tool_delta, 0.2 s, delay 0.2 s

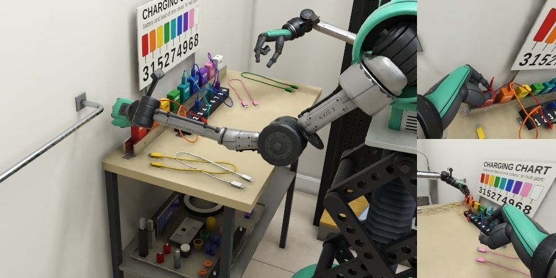R 204 581 1539, -30 78 -54, -90 -42 -10, 14, tips 15 26 124, 15 67 126, 6 43 74, -10 40 66, -21 39 59. L -174 636 1229, 22 65 73, 92 10 -37, 0, tips 17 -37 124, 17 -59 126, 7 -45 62, -10 -43 56, -22 -41 51. Base. Camera 744, 2 50 87, 100 -4 0

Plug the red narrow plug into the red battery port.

R499501500500500500501t500500500i500501500m500500500r500500500l500501499 L495502503499499500500t500473488i503528487m500500500r500500499l500500500 B500500500
